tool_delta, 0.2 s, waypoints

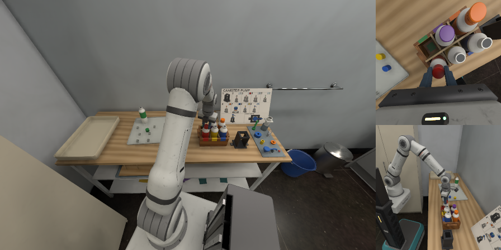R 125 579 608, 4 100 8, 89 0 -46, 28. Base. Head -72 43. Camera 750, 0 68 73, 100 0 0

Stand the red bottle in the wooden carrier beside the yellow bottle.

R500500501500500500518 B500500500
